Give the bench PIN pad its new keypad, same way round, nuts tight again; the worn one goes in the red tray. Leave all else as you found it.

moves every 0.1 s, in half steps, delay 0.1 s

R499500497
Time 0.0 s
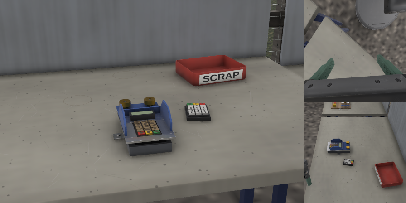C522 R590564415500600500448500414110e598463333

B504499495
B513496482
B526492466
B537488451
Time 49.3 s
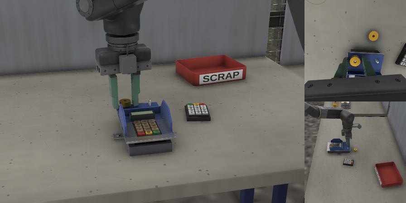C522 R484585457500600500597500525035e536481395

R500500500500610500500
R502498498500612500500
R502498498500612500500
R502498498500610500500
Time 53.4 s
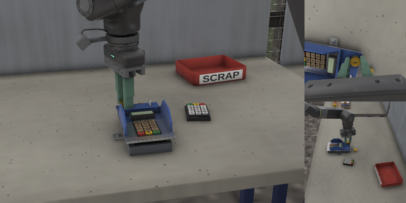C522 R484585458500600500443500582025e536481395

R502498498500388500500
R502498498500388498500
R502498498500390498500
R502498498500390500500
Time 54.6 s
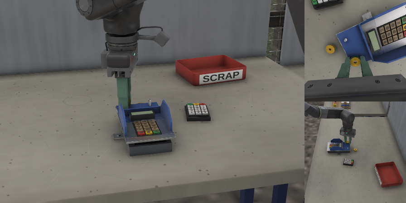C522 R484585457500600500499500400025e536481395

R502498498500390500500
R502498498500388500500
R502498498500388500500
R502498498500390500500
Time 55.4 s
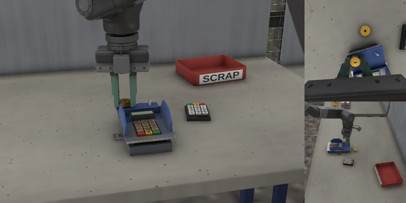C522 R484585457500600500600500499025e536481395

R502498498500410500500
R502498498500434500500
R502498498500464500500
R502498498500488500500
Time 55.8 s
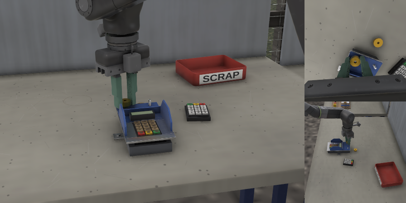C522 R484585457500600500577500564025e536481395

hold
hold
R502498498500500500510
hold
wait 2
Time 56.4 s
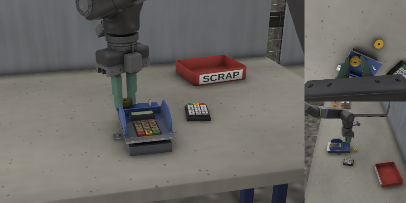C522 R484585457500600500575500566028e536481395

hold
hold
R500500500500514500500
R500500500500538500500
R502498498500566500500
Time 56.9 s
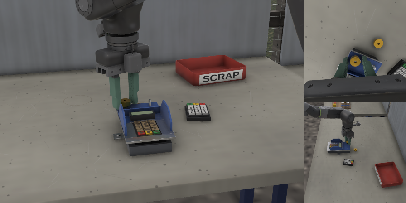C522 R484585457500600500578500563035e536481395

R502498498500592500500
R502498498502606500500
R502498500502610500500
R500498498500610500500
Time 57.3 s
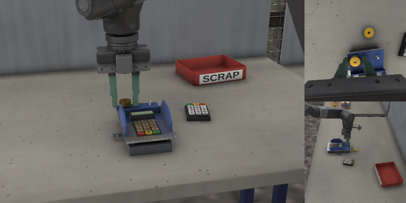C522 R484585457500600500600500504035e536481395

R500498498500610500500
R502500500500610500500
R502498500500612500500
R502498498500612500500
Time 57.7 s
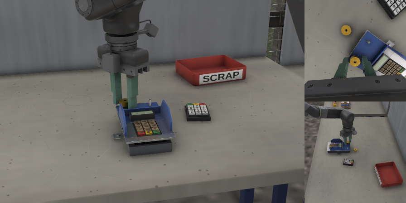C522 R484585457500600500570500429035e536481395

R502498498500610500500
R502498498502610500500
R500500500502610500500
R500500498500610500500
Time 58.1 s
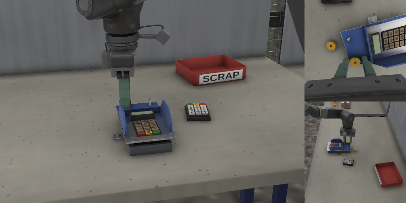C522 R484585457500600500493500400035e536481395

R502498498500612500500
R502498498500612500500
R502498498500610502500
R502498500500610502500
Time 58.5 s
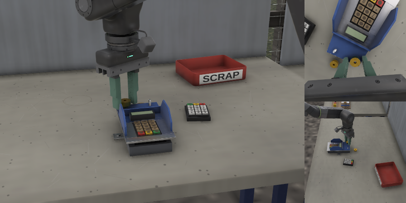C522 R484585457501600500421501439035e536481395

R502498500500610500500
R502500498500610500500
R500500498500610500500
R500498498500612500500
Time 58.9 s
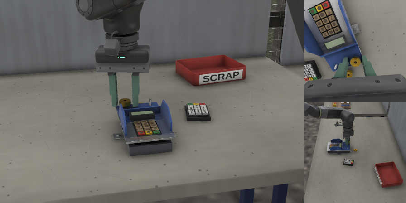C522 R484585457500600500401500517035e536481395

R502498500500612500500
R502498500500610500500
R502498498500610500500
R502498498502600500500
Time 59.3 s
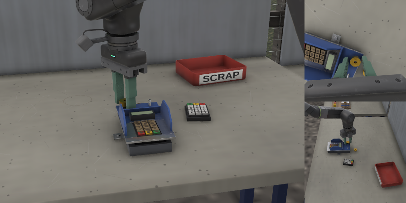C522 R484585457500600500447500585035e536481395

R502498498502580500500
R500498498500552500500
R500498500500522500500
hold
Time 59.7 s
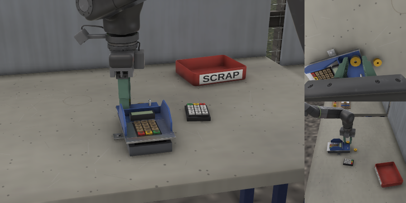C522 R484585457500600500501500600035e536481395

R502500498
hold
R502498498500500500465
hold
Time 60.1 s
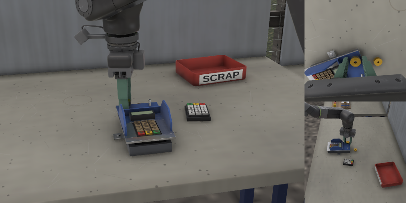C522 R484585457500600500506500600035e536481395

hold
hold
hold
hold
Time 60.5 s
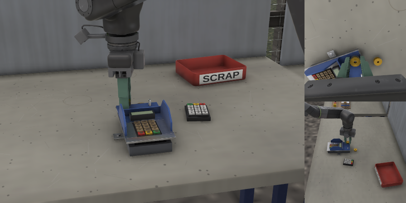C522 R484585457500600500507500600025e536481395

R500498498500486502500
R502498498500462500500
R502498498500434500500
R502498498500408500500
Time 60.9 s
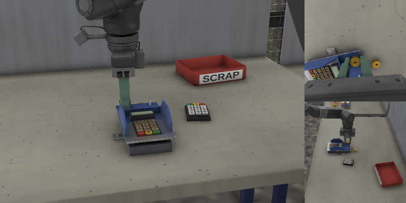C522 R484585457500600500493500600025e536481395

R500498498500394500500
R500498498500390500500
R500498498500390500500
R502498498500390500500
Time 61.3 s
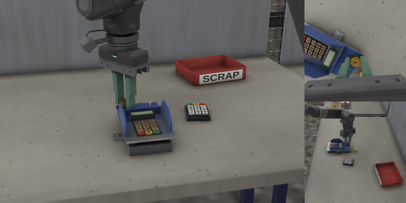C522 R484585458500600500420500560025e536481395

R502498498500388500500
R502498498500388500500
R503498496500390500500
R503498496500390500500
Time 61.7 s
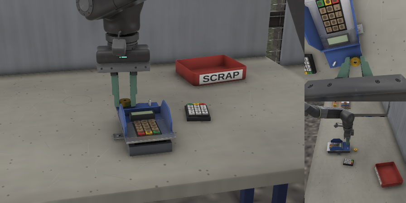C522 R484585458500600500402500481025e536481395

R503498496500388500500
R502498498500388500500
R502498498500390498500
R502498498500390498500
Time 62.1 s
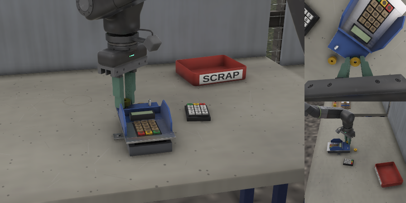C522 R484585457500600500449500414025e536481395

R502498498500390500500
R502498498500388500500
R502498498500388500500
R502498498500390500500
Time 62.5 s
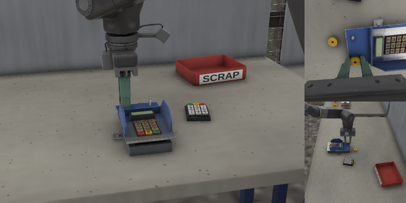C522 R484585457500600500530500405025e536481395

R502498498500390500500
R502498498500388500500
R502498498500388500500
R502498498500390500500
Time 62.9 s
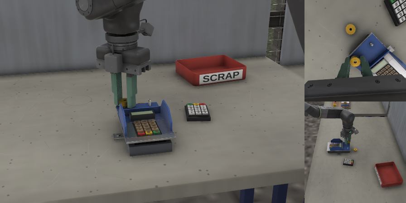C522 R484585457500600500591500459025e536481395

R502498498500390500500
R502498498500390500500
R502498498500400500500
R502498498500420500500
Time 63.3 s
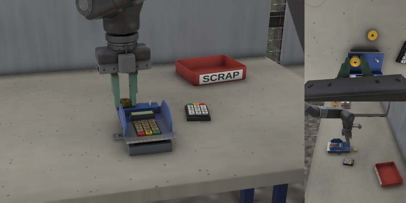C522 R484585457500600500592500539025e536481395

R502498498500448500500
R502498498500476500500
hold
hold
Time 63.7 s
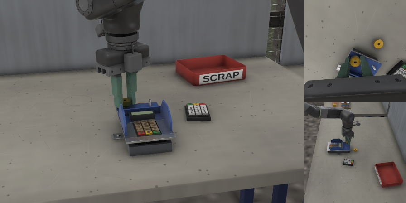C522 R484585457500600500575500566025e536481395

R502498498500502500510
hold
R502498498500500500500
hold
hold
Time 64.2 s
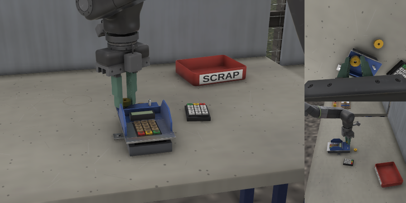C522 R484585457500600500575500566026e536481395

hold
R500498500500504500500
R500498500500526500500
R502498498500552500500
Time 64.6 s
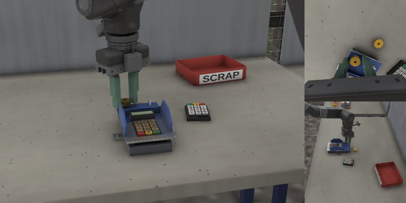C522 R484585457500600500576500565035e536481395

R502498498500580500500
R502498500500600500500
R500500500502608500500
R500500498502610500500
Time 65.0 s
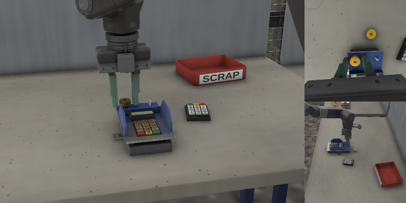C522 R484585457500600500599500515035e536481395

R502498498500612500500
R502498498500612500500
R502498500500610500500
R502498498500610500500
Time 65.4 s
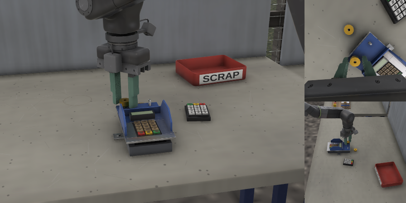C522 R484585457500600500577500436035e536481395

R502498498500610500500
R500498498500610500500
R500498500500612500500
R502500500500612500500
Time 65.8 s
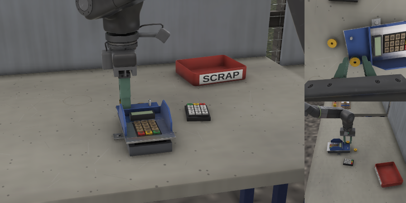C522 R484585457500600500504500400035e536481395

R502500498500610500500
R502498498502610500500
R502498498502610500500
R502498498500610500500
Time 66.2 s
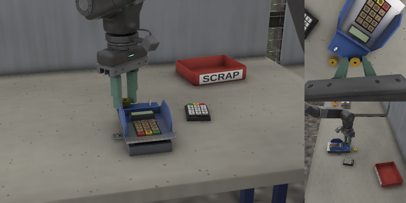C522 R484585457500600500428500430035e536481395

R502498500500612500500
R500498500500612502500
R500500498500610502500
R502498498500610500500
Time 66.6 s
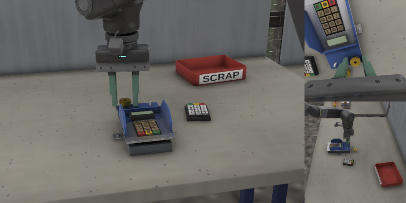C522 R484585457500600500400500497035e536481395

R502498498500610500500
R502498498500610500500
R502498498500612500500
R502500500500608500500
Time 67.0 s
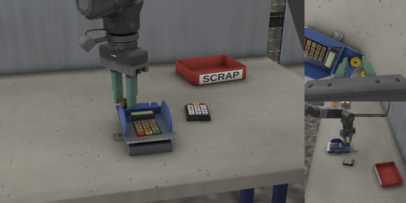C522 R484585457500600500438500579035e536481395

R500500500500590500500
R500498500500566500500
R502498498502536500500
R502498498502512500500
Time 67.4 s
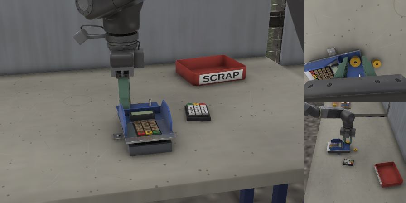C522 R484585457500600499501501600035e536481395

hold
hold
R502498498500500500465
hold
hold
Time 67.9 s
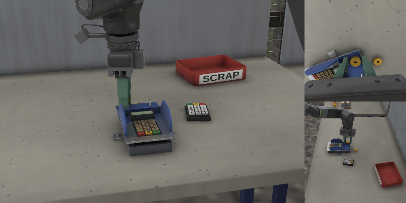C522 R484585457500600500507500600035e536481395

hold
R502500498500496500500
R502500498500474500500
R502500498500448500500
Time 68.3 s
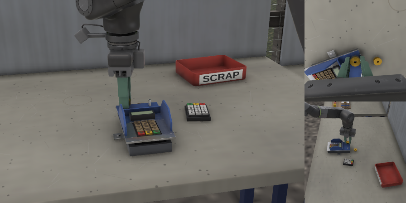C522 R484585457500600500506500600025e536481395

R502500498500420500500
R500500498500400500500
R500500498500390500500
R502500498498388500500
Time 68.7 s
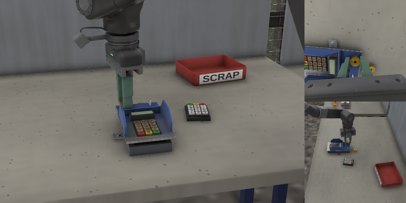C522 R484585457500600500452500587025e536481395

R502500498498390500500
R502500498500390500500
R502500498500390500500
R502500498500388500500
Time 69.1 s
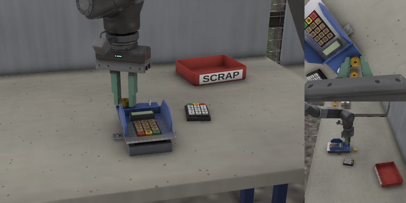C522 R484585458500600500403500522025e536481395

R503500496500388500500
R503500496500390498500
R502498498500390500500
R502498498500390500500
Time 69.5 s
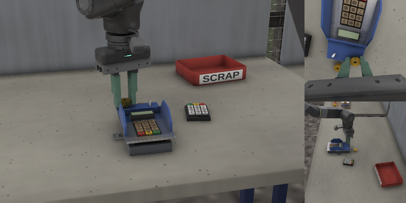C522 R484585458500600500418500442025e536481395

R502498498500388500500
R502498498500388500500
R502498498500390500500
R502498498500390500500
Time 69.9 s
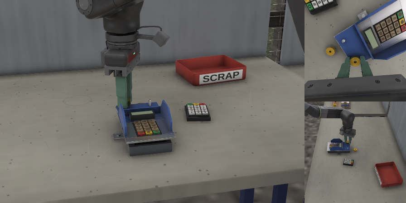C522 R484584457500600500489500401025e536481395

R502498498500388500500
R502498498500388500500
R502498498500390500500
R502498498500390500500
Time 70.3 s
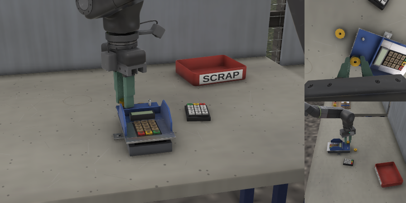C522 R484584457500600500566500425025e536481395

R502498498500390500500
R502498498500390500500
R502498498500388500500
R502498498500392500500
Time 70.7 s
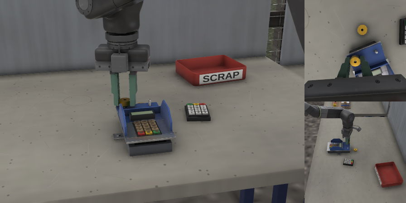C522 R484584457500600500600500499025e536481395

R502498498500410500500
R502498498500432500500
R502498498500462500500
hold
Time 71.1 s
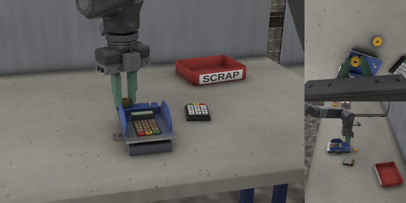C522 R484584457500600500579500562025e536481395

hold
R502498498500500500510
hold
hold
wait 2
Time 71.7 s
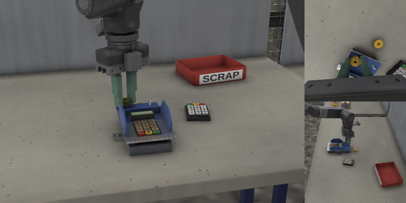C522 R484584457500600500575500566025e536481395

hold
R500500500500506500500
R500500500500532500500
R502498498500562500500
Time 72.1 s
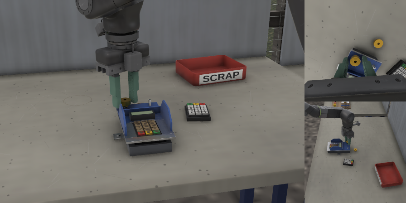C522 R484584457500600500576500565035e536481395

R502498498500588500500
R502498500500604500500
R500498500502610500500
R500498498502610500500
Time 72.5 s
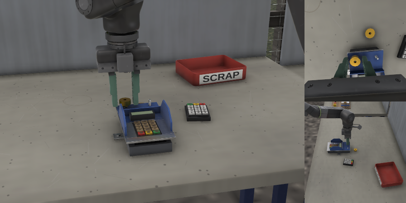C522 R484584457500600500600500509035e536481395

R502498498500610500500
R502500498500610500500
R502500500500610500500
R502498498500612500500
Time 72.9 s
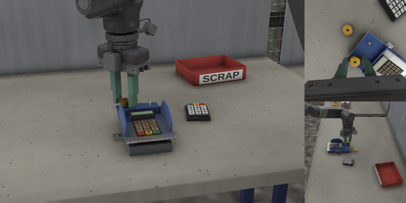C522 R484584457500600500574500432035e536481395

R502498498500612500500
R500498498500610500500
R500498500500610500500
R502498500500610500500
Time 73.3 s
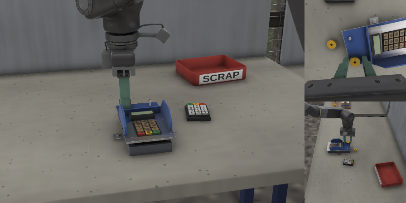C522 R484584457500600500498500400035e536481395

R502500498500610500500
R502500498502612500500
R502498498502612500500
R502498498500608500500
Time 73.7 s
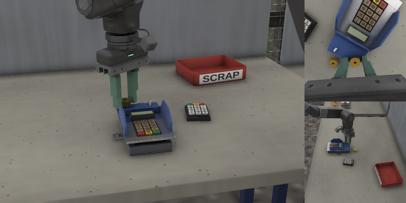C522 R484585457500600500424500434035e536481395

R502498498500596500500
R500498500500576502500
R500498500500544502500
hold
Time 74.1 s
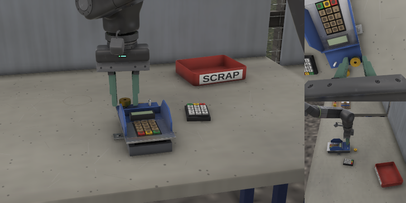C522 R484584457500600500400500500035e536481395

R502498498500502500500
hold
R502498498500500500465
hold
hold
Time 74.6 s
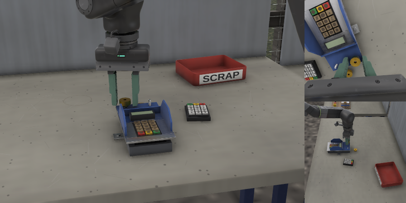C522 R484584457500600500400500507035e536481395

hold
R502500498500494500500
R502500498500464500500
R502500498500432500500
